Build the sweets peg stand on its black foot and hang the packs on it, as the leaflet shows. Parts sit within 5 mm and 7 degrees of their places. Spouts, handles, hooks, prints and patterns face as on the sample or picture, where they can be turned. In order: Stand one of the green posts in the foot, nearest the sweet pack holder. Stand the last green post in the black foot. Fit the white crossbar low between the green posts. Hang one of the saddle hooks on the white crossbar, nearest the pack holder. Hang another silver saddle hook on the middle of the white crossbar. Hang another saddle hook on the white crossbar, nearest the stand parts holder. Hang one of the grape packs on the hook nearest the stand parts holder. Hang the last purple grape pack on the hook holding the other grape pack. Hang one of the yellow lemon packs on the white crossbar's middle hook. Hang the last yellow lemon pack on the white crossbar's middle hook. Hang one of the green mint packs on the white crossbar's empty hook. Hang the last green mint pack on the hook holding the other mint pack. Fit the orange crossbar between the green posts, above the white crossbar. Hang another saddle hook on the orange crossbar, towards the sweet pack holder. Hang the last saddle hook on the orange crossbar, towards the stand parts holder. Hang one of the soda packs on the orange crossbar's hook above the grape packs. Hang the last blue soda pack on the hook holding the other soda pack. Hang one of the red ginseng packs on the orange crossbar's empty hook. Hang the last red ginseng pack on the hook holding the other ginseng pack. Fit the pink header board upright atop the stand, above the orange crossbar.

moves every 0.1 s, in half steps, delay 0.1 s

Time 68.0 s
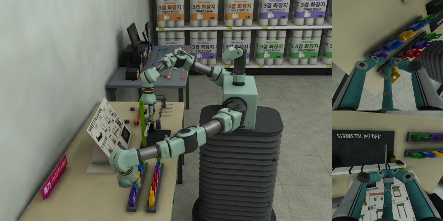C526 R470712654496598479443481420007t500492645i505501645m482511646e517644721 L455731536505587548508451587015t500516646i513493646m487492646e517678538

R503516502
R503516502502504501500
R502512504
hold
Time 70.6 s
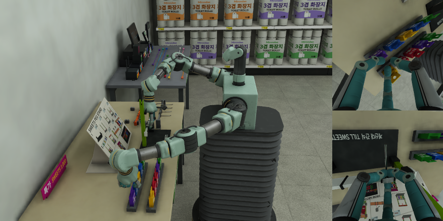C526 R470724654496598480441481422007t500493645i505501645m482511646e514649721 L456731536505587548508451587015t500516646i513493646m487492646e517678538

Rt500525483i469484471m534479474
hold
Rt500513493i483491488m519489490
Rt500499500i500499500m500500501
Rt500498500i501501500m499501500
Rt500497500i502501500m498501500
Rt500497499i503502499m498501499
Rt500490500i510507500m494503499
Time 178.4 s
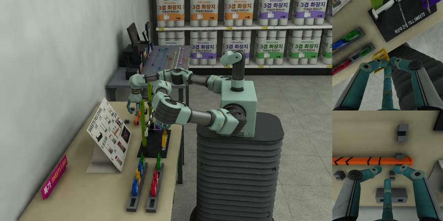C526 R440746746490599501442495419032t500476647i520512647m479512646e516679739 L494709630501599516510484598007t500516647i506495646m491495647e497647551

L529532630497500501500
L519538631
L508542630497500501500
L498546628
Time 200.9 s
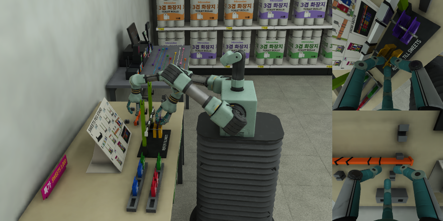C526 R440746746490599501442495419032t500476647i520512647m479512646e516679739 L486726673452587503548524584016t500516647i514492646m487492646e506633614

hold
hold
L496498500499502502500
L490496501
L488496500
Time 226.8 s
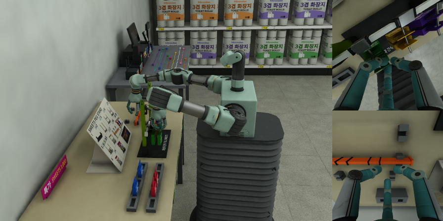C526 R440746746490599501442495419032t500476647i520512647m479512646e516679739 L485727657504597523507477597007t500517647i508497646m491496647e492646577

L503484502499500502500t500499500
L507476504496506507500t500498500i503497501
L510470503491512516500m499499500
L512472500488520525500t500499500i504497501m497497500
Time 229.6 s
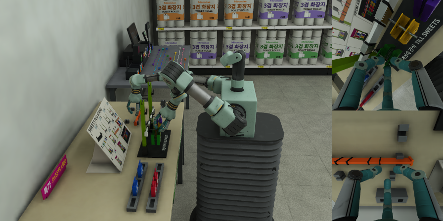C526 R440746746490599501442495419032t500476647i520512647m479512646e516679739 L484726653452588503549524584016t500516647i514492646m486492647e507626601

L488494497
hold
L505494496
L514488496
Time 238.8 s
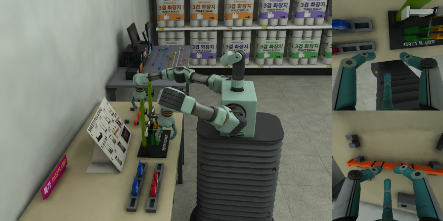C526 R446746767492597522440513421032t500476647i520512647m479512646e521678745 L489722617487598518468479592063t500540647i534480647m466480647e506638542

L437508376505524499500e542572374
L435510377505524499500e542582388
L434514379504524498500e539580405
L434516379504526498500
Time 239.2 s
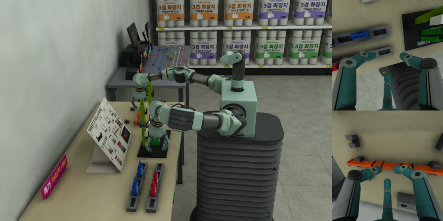C526 R446746766492597522440513421032t500476647i520512647m479512646e521679745 L478724597491597523480476595063t500540647i534480647m466480647e514650522

L433516380505526499500
L434516379505526499500e528558451
L436518378505526499500
L440520380505528499500
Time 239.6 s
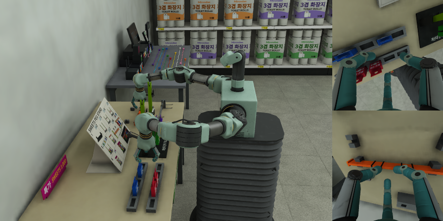C526 R446746766492597522440513421032t500476647i520512647m479512646e521678745 L469727579496596527492473596063t500540647i534480647m466480647e519657514

L448520387505526499500
L454518400505524499500
L468512424503518499500
L479508449503514499500
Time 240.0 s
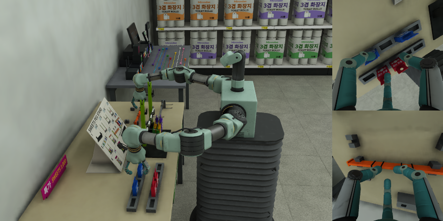C526 R446746766492597522440513421032t500476647i520512647m479512646e521678745 L459731559502595531506469595063t500540647i534480647m466480647e521665510

L490502473
hold
hold
hold
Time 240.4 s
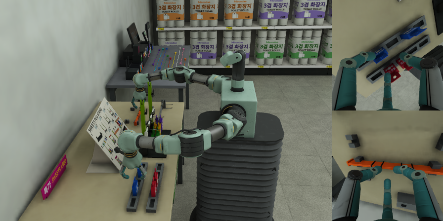C526 R446746766492597522440513421032t500476647i520512647m479512646e521678745 L458732556503595531509468594063t500540647i534480647m466480647e521665510

hold
hold
L502496504
R502498501
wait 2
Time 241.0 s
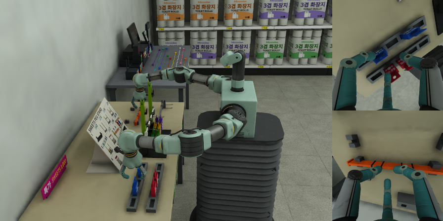C526 R446746766492597522440513421032t500476647i520512647m479512646e521678745 L458732556503595531509469594063t500540647i534480647m466480647e521665510

R504498500
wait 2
R503504499
R504512498
R503526495
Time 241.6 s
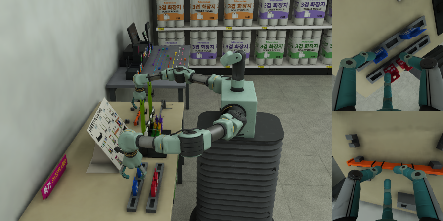C526 R446747766492597522440513421032t500476647i520512647m479512646e521679745 L458732556503595531509469594063t500540647i534480647m466480647e521665510

R503536495
R503540495
R504538498
R504530498499498502500e492518491
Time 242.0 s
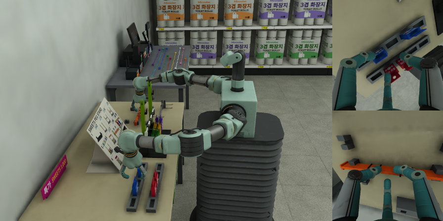C526 R446753766492597522440513421032t500476647i520512647m479512646e520683744 L458732556503595531509469594063t500540647i534480647m466480647e521665510

R505524499
L503496502
R503504499500500500500
hold
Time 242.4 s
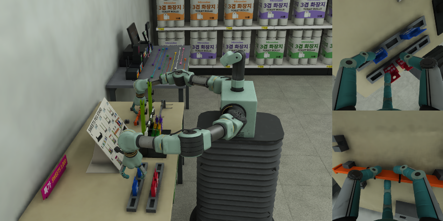C526 R446757766491597521441512420032t500476647i520512647m479512646e520684744 L458732556503595531509469594063t500540647i534480647m466480647e521665510

hold
hold
hold
Rt500506500i496498500m504498500
hold
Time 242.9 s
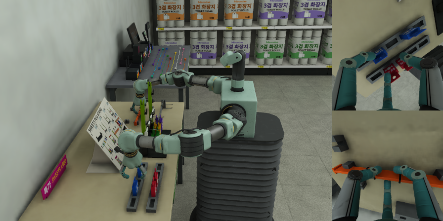C526 R446757766492597522441513421032t500476647i520512647m479512646e520684743 L458732556503595531509469594063t500540647i534480647m466480647e521665510

Rt500506500i496498500m504498500
Rt500506500i495497500m504498500
Rt500506500m504498500
Rt500506500i495497500m504498500
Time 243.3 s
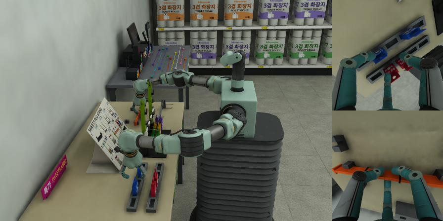C526 R446757766492597522441513421019t500484647i515509647m484509647e520684743 L458732556503595531509469594063t500540647i534480647m466480647e521665510

Rt500506500i495497500m504498500
Rt500506500i495497500m504498500
Rt500500499i495497500m500500499
Rt500499499i495497499m500500499
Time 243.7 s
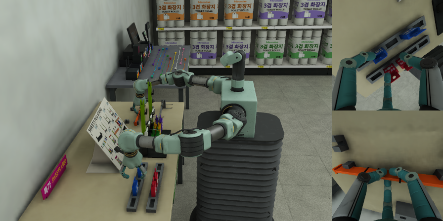C526 R446757766492597522441513421009t500490648i510505647m486508647e520684743 L458732556503595531509469594063t500540647i534480647m466480647e521665510

Ri494497499
Rt500506498i493496496m508495497
Rt500517491i480490486m521488487
Rt500526483i471484473m532482475
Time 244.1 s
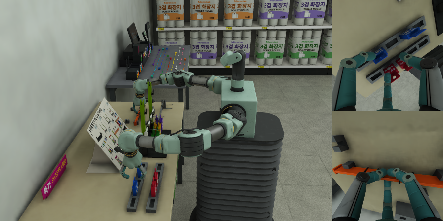C526 R446757766492597522441513421004t500492646i506502646m487508647e520684743 L458732556503595531509469594063t500540647i534480647m466480647e521665510

R504494500t500527481i468483469m534480470
R504490500m533480472
R504488500t500525482i469484471
hold
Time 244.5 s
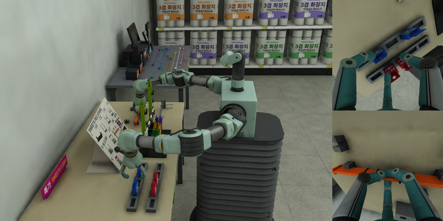C526 R446756766492597522441513421002t500493645i505502645m488507646e520684744 L458732556503595531509469594063t500540647i534480647m466480647e521665510

hold
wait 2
R504492498 L503494499
R504480498e493488492 L503482499e493488505
R503462499e493470492 L502464501e493470505
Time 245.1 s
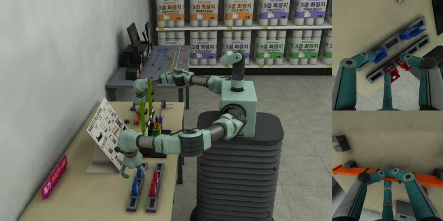C526 R446756766492597522441513421002t500493645i505502645m488507646e520684744 L458732556503595531509469594063t500540647i534480647m466480647e521665510

R503442499e493452492 L502444501e493452505
R503430499e495444493 L503432502e494440506
R505436499e495448493 L504436500e494442506
R505442499e495452493 L504440500e494446506
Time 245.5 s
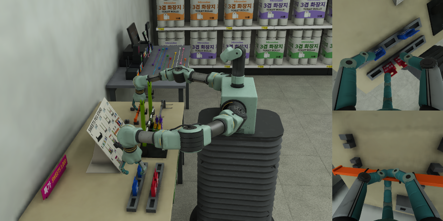C526 R446747766491597522441512421002t500493645i505502645m488508646e520674744 L458723556503595531509469594063t500540647i534480647m466480647e521656510

R504450500e493458492 L503448499e493452505
R503448499e493456492 L502448501e492450507
R504454500e493460492 L502454501e492454507
R505468499e492472491 L502468501e490464506
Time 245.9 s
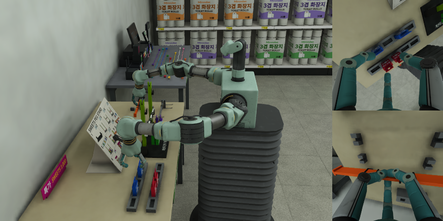C526 R446738766492597522441512421002t500493645i505502645m488508646e520665744 L458714556503595531509469594063t500540647i534480647m466480647e521648510

hold
hold
R503498499
hold
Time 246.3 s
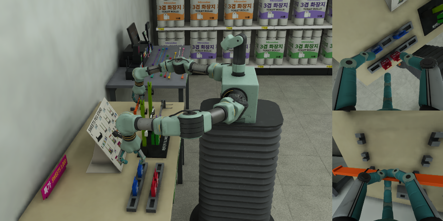C526 R446736766492597522441513421002t500493645i505502645m488508646e520663744 L458711556503595531509469594063t500540647i534480647m466480647e521645510

hold
L504496500
R507492500 Lt500494500i495503500m505503500
R516488500 Lt500488500i490506500m511506500
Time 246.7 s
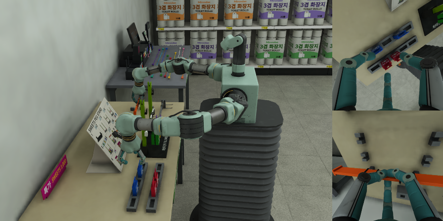C526 R446736766492597522441513421002t500493645i505502645m488508646e520663744 L458712556503595531509469594063t500539647i534480647m466480647e521645510

R531480499 Lt500488500i490506500m511506500
R555468497 Lt500488500i490506500m511507500
R580454493 Lt500488500i489506500m511507500
R602442487499500497500 Lt500489500i489506500m510506500
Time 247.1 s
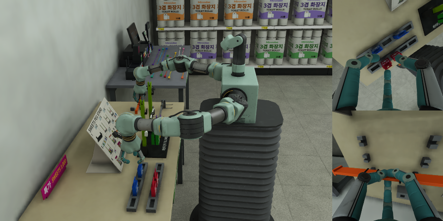C526 R451733765492597522441513421002t500493645i505502645m488508646e527658752 L458712556503595531509469594035t500525647i523487647m478487647e521645510

R614434478e587438569 Lt500497499i495502499m505503498
R616430467499500495500e585438556 Lt500499500i499501500m502501500
R613426457e578442545 Lt500498499i497502499m503502499
R605424443e567444532 Lt500493498i492505497m508504497
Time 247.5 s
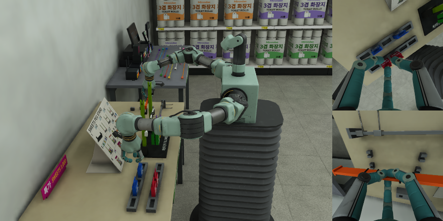C526 R469723762493597522441513420002t500493645i505502645m488507646e543647764 L458711556503595531509469594021t500518646i516490646m485491646e521645510

R596424430 Lt500499500i499500500m501500500
R583424416499500495500 Lt500499500i499501500m502501500
R573424406 Lt500502502i502499502m497498502
R558424395 Lt500501501m498499501
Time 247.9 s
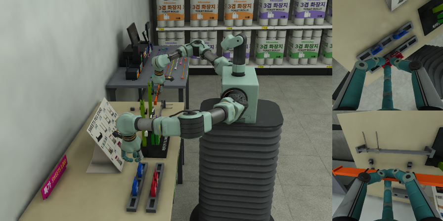C526 R483712753493597522441514420002t500493645i505502645m488507646e551641767 L458711556503595531509469594013t500515646i513492646m488493646e521645510

R544428387
R530432381500500496500
R518436377
R507440372
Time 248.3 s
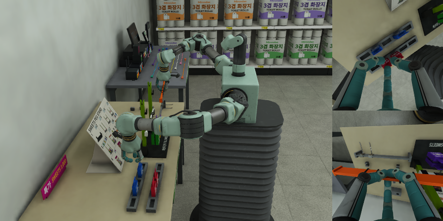C526 R492699732495598521441515420002t500493645i505502645m488507646e548627761 L458711556503595531509469594016t500516647i514492647m487492647e521645510

R498444372499500497500
R487448370
R480452371
R473454371498502499500
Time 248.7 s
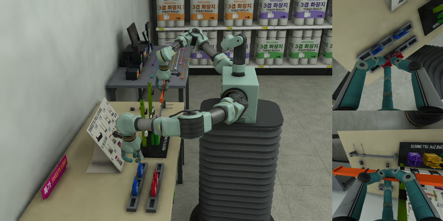C526 R491691711497598522442516420002t500493645i505502645m488508646e539616746 L458712556503595531509469594016t500516647i514492647m486492647e521645510

R467458373
R459462375499500497500
R454466379
R449472392
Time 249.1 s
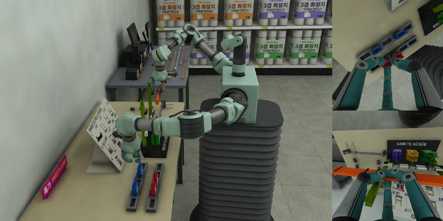C526 R486685692498598522441516421002t500493645i505502645m488508646e531610732 L458712556503595531509469594016t500516647i514492647m486492647e521645510

R452480410498500499500
R460486438
R472490461
R487494483
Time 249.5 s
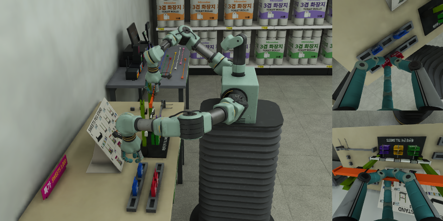C526 R477681674500598521441517421002t500493645i505502645m488508646e523609714 L458712556503595531509468594016t500516647i514492647m486492647e521645510

hold
R502498501
hold
hold
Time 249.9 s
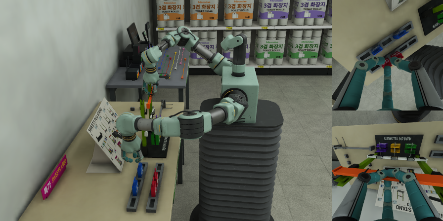C526 R476681673499598521441517421002t500493645i505502645m488508646e522609713 L458712556503595531509469594016t500516647i514492647m486492647e521645510

hold
hold
R502496504
R501496505
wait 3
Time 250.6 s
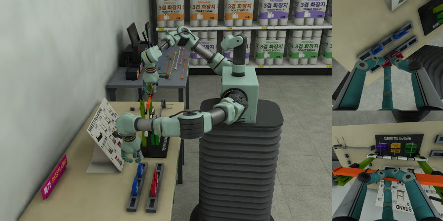C526 R476681673499598521441517421002t500493645i505502645m488508646e522609713 L458712556503595531509469594016t500516647i514492647m486492647e521645510

R496502502499502502500
R488504505498504503500
R480508507
R474506508
R481510505499502502500
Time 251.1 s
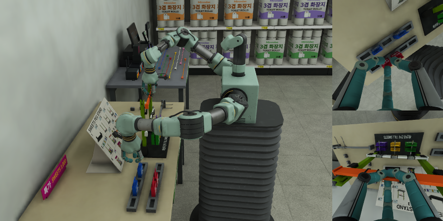C526 R473682674498598520440515422002t500493645i505502645m488508646e521611713 L458712556503595531509468594016t500516647i514492647m486492647e521645510

R489514503
R499516502
R501514503
R503508502
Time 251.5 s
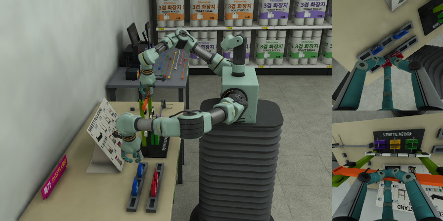C526 R471684674498598520439515422002t500493645i505502645m488508646e520613713 L458712556503595531509469594016t500516647i514492647m486492647e521645510

hold
hold
hold
R503502502
R503508502
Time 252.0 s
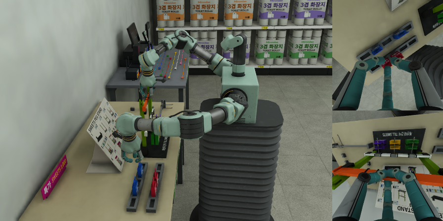C526 R471686674498598520439515422002t500493645i505502645m488508646e519613713 L458712556503595531509468594016t500516647i514492647m486492647e521645510

R504516500
R504520500
R506520501
R506516501
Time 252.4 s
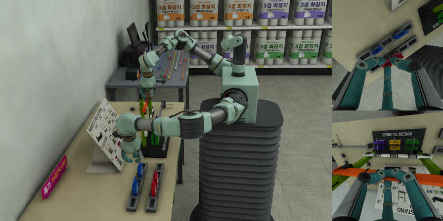C526 R471688674498598520439515422002t500493645i505502645m488508646e519615714 L458712556503595531509469594016t500516647i514492647m486492647e521645510

hold
hold
hold
hold
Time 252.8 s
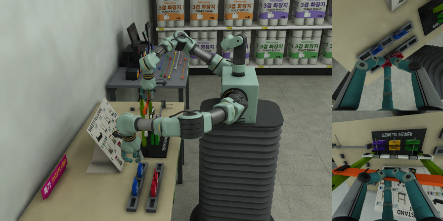C526 R471690674498598520439515422002t500493645i505502645m488507646e518616714 L458712556503595531509469594016t500516647i514492647m486492647e521645510

Rt500519488i475487480m526484481
Rt500507496i491495494m510494495
Rt500499500i501500500m499500500
Rt500498500i502501500m498501500
Rt500497500i502502500m498501500
Rt500497500i503502500m498502500
Rt500486501i513509501m489506500
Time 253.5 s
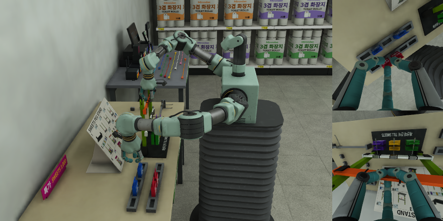C526 R471690674498598520439515422009t500490645i508503645m485509646e518616714 L458712556503595531509469594016t500516647i514492647m486492647e521645510

Rt500480501i518512501m485508500
Rt500484501i515510501m490506500
Rm497502500
hold
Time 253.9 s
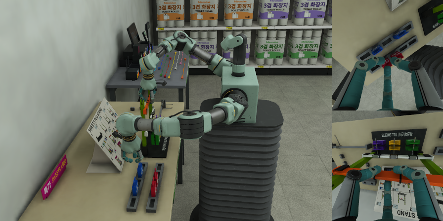C526 R471691674498598520439515422043t500471647i524513647m473516646e518616714 L458712556503595531509469594016t500516647i514492647m486492647e521645510

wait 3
R502496501
R502486501498500499500
R503476502
R512462511
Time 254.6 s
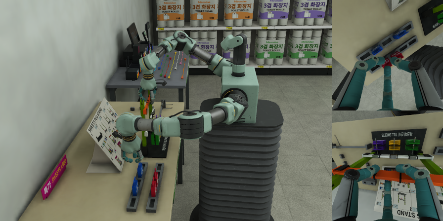C526 R471690674498598520439515422044t500470647i526515647m474515646e518615714 L458712556503595531509469594016t500516647i514492647m486492647e521645510

R525454524498500499500
R549458547497500498500
R568470569
R581486591494500499500
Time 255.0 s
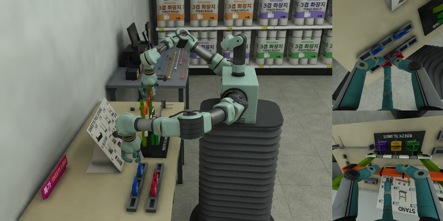C526 R474684677499598519440514422044t500470647i526515647m474515646e522612717 L458712556503595531509468594016t500516647i514492647m486492647e521645510

R583500604494500499500
R577514611494498499500
R566526614494498499500
R553540616494498499500
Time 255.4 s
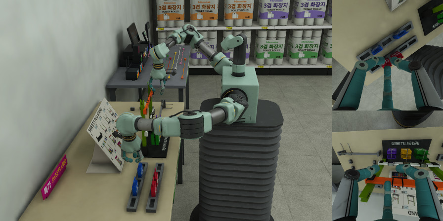C526 R488684695499599515440512421044t500470647i526515647m474515646e536612741 L458711556503595531509469594016t500516647i514492647m486492647e521645510

R543550617494500499500
R532562617494500499500
R521568616
R511574613496500500500
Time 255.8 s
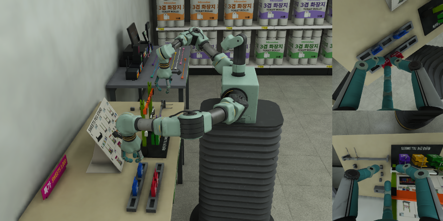C526 R494692714500599511441509420044t500470647i526515647m474515646e546623757 L458712556503595531509468594016t500516647i514492647m486492647e521645510

R504578609496500500500
R498582607494500499500
R495584605494498499500
R492584606496498500500
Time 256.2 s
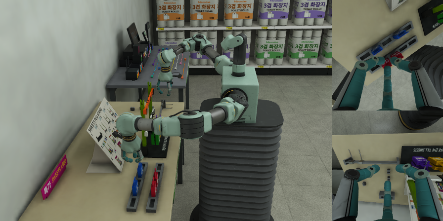C526 R494706732500600508441506420044t500470647i526515647m474515646e553637767 L458711556503595531509469594016t500516647i514492647m486492647e521645510

R488584604495498501500
R487582603495500501500
R487582603495500501500
R486580605495500501500
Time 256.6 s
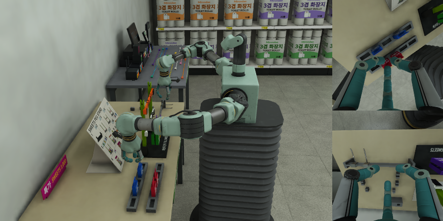C526 R492720749501600504441504419044t500470647i526515647m474515646e557648772 L458711556503595531509469594016t500516647i514492647m486492647e521645510

R487578606
R487570599496500500500e489540498
R491562587497500501500
R494544566497500501500
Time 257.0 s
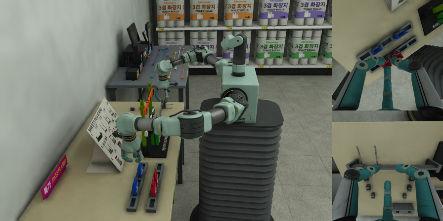C526 R489732765501600501441502419044t500470647i526515647m474515646e557655773 L458711556503595531509469594016t500516647i514492647m486492647e521645510

R497528545
R499512522
hold
hold
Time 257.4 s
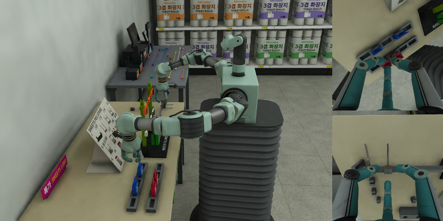C526 R488738774501600500441500419044t500470647i526515647m474515646e556658772 L458711556503595531509469594016t500516647i514492647m486492647e521645510

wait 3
R502496497
hold
R502496497
hold
